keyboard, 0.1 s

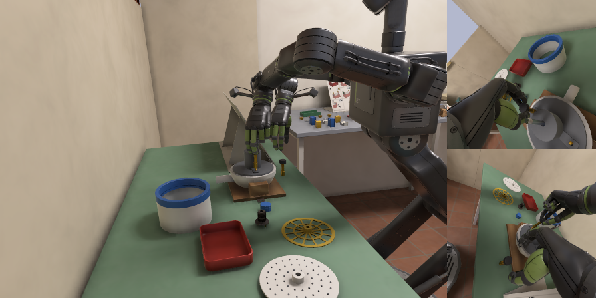R 190 330 1039, -1 100 0, -48 -1 -88, 68, tips 15 5 124, 24 89 126, 6 89 126, -10 40 66, -22 39 59. L 79 303 913, 1 100 -1, 34 1 94, 17, tips 16 -30 124, 24 -61 125, 7 -62 125, -10 -43 56, -22 -41 51. Base. Camera 457, -2 31 95, 100 7 0

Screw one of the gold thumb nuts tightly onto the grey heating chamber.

R> x1 L> f3 x15
